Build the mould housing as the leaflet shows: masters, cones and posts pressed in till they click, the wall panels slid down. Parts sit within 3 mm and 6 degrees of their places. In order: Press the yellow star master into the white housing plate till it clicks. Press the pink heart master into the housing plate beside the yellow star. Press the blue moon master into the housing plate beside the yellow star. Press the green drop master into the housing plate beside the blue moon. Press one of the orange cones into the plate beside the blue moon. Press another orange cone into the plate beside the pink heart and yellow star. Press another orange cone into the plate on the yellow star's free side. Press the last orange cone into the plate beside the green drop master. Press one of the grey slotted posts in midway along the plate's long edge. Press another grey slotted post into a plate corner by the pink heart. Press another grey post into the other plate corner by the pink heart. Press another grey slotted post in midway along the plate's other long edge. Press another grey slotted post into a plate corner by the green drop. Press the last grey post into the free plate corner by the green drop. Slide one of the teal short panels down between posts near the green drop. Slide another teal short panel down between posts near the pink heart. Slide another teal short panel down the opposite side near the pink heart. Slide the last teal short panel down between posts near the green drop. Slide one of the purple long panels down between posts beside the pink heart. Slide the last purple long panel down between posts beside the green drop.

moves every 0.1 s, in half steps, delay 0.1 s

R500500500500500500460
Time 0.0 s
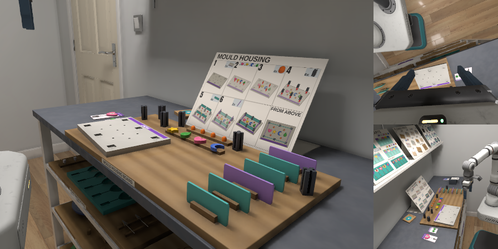C517 R396493441499600499458500591110e405420349

R509506502500502500460
R522516505500506500460
R542530511500512500460
R561542516500518500462
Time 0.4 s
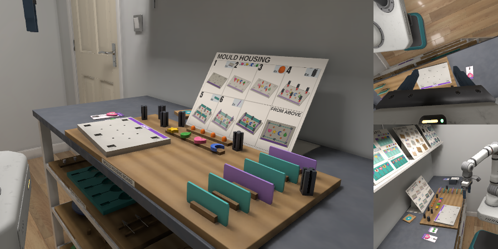C517 R399496442499600499460500592084e405420349

R577554521500526500500
R588564524500534500500
R595568527501538498500
R597568526501540498500
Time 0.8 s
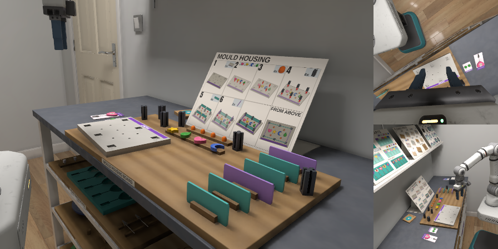C517 R416508446499600499481501598050e407421356

R592564523501538498500
R586560523502534500500
R575552521502528500500
R566544517500522498500
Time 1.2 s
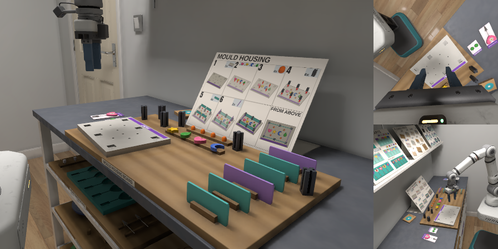C517 R435522451499600500507500600050e413424367

R553536514500518498500
R542528513501514498500
R530520507501508498500
R520514506500504500500
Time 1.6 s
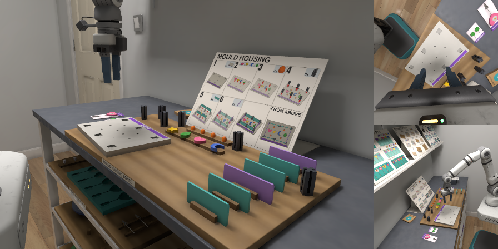C517 R446529454500600500519500598050e418427375

R511508504500502500500
hold
hold
hold
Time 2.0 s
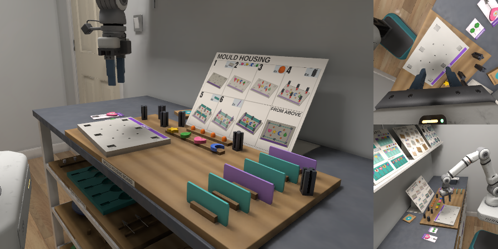C517 R448531455500600500521500598050e420428377

R502502501
R517506502500504500500
R538512503500512500500
R567524505500522500500
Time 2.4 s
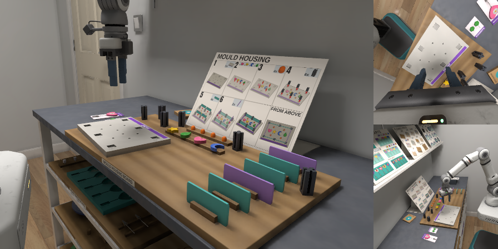C517 R451532455500600500523500597050e420428377

R588532508500530500500
R607538509500540500500
R613544510500548500500
R607554509500548500500
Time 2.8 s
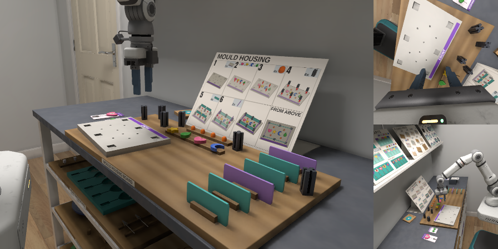C517 R471539457499600500547501588050e429433384

R592562507500542500500
R567566505500536500500
R542568504500528500500
R521562503500518498500
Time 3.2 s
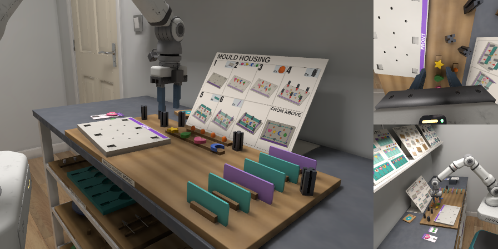C517 R488552458498600499571502571050e442443392

R509552502501512498500
R502536500
R500522498
R500510500500500500500
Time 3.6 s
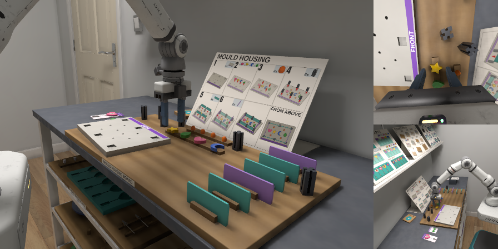C517 R490563458499600500576501565050e446448396

hold
hold
hold
R498500500
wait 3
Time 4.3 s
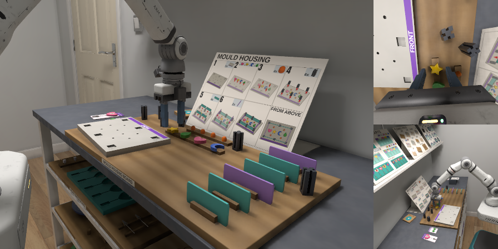C517 R490563459499600500576501565050e447449397

R502510500500500500495
R504520499
R504522499
R502516500
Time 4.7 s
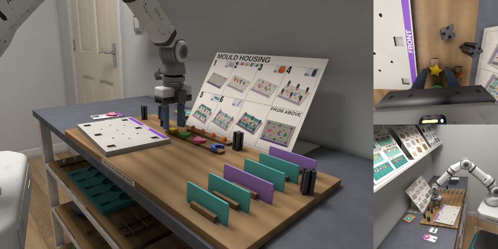C517 R491566458499600500576501565045e447450398

R500510500
R500504500500500500460
R500500500500500500460
R500500500500500500463
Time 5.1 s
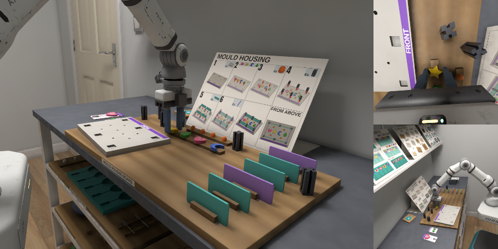C517 R491568459499600500576501565035e448451399

hold
R498496499500498500500
R498482499500490500500
R495466497500478500500
R491456496500460500500
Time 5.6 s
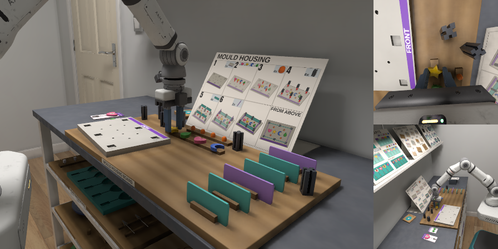C517 R491567459499600500574501567034e448450398

R485458495500442500500
R478464493500434498500
R473472490500434498500
R471480489498434500500
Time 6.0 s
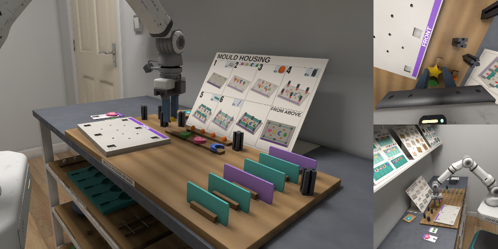C517 R488558457500600500543500590034e444445394

R469486489498434500500
R469490489500434500500
R469492489500434500500
R471496489498434500500
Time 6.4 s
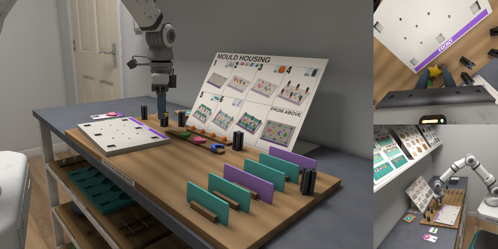C517 R481555455500600500495500600034e439441391

R471498490498434500500
R469498489500436500500
R469498489500436500500
R469498489500434500500
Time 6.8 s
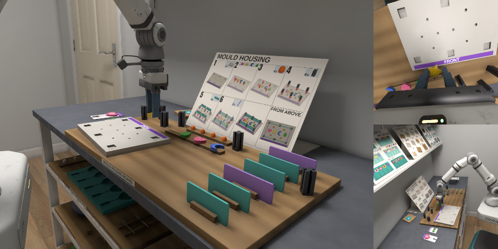C517 R475554453500600500448500586034e436438389

R471500490500434500500
R471500489500434502500
R468502487499434502500
R469502489500434500500
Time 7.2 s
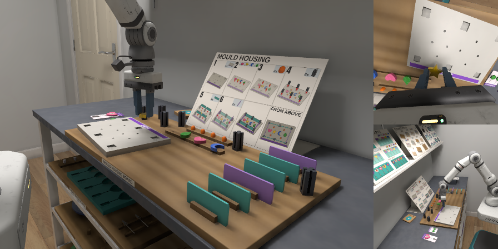C517 R468554450500600500414500551034e432436387

R467502489500434500500
R467504489500434500500
R466508487500434500500
R464512488500434500500
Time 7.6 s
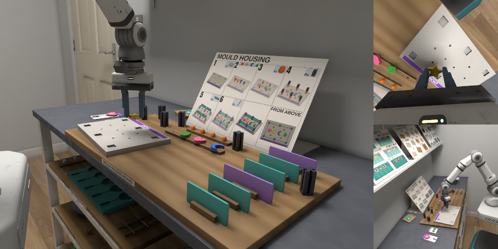C517 R461555448499600500400499504034e429434385

R466516487500434500500
R473526490498438500500
R480532494498448500500
R489528496500468500500
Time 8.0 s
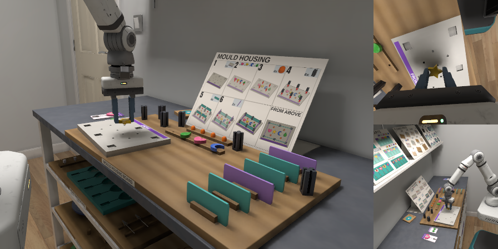C517 R454559446499600500410499457034e427433385

R496518499500486500500
R500510498
hold
hold
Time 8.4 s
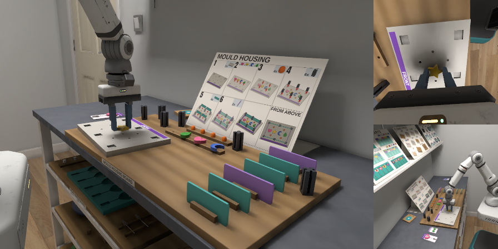C517 R453563445499600499418499443034e427435388

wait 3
R500498500
R502498500
hold
R500500500
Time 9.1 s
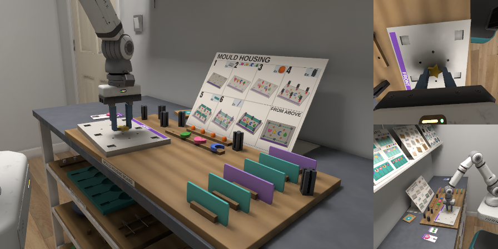C517 R453563445499600499417499444034e427435388

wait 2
R500506500
R500512500
R500512502
R500510500
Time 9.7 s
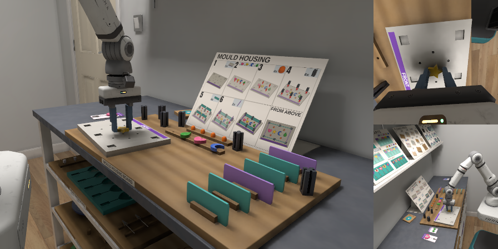C517 R453564445499600499417499444034e428435388

R500512500
R500518500
R500524500
R500522502
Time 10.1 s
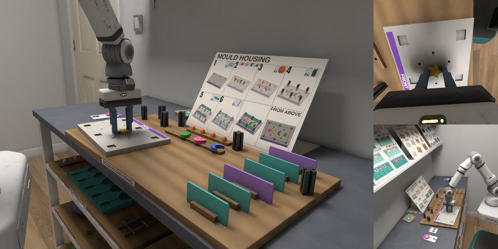C517 R453566445499600499417499444034e428436390

R500524502
hold
R500514502
R500506500
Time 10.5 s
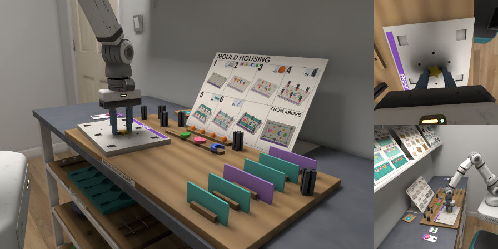C517 R453566445500600500417500444034e428436390

R500504500
hold
hold
R500500500500500500500
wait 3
R500500500500500500510
R500500500500500500509
hold
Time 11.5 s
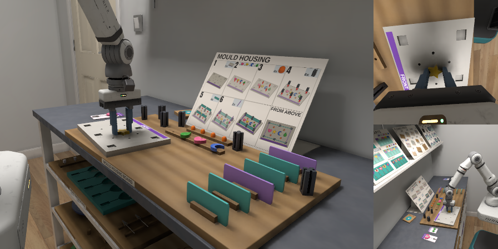C517 R453566445500600500417500444034e428436389

hold
R500494500
R500478500
R514462499500500502503
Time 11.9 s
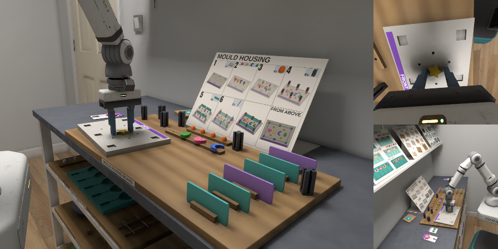C517 R453566445500600500417500444043e428436389

R543454492500498502500
R575460486500496500500
R601474482500494500500
R618488478498494500500
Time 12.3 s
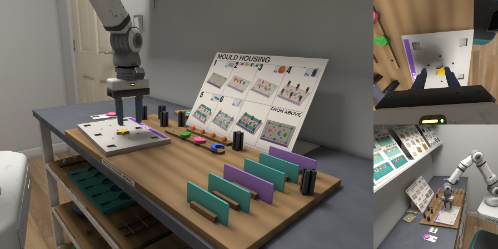C517 R462557444499600500418499442046e430433384

R624496477498494499500
R620500478500492498500
R612502479
R603506482500494498500
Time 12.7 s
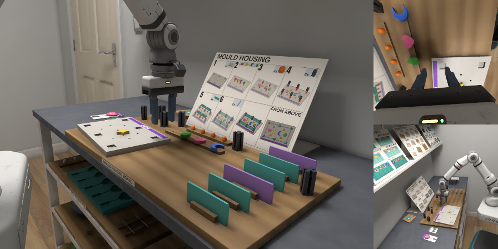C517 R487556439499600500421499438046e442437383

R587510485
R569516488500496500500
R547526491
R528530495
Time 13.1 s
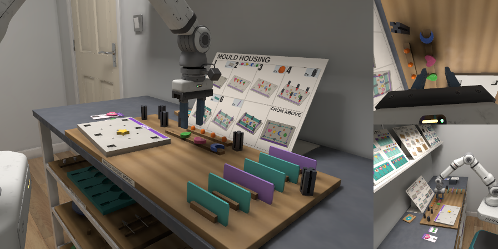C517 R506558436499600500424499435046e452443384

R510526500
R504516499
R500508500500500498500
hold
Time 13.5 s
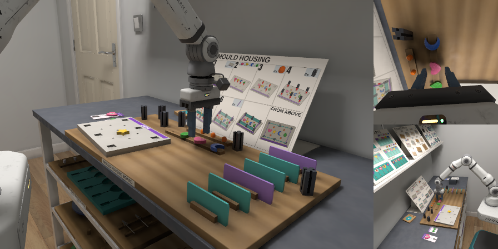C517 R510563435499600500424499435046e456446385

hold
hold
R500510500500498500496
R498518500500496500500
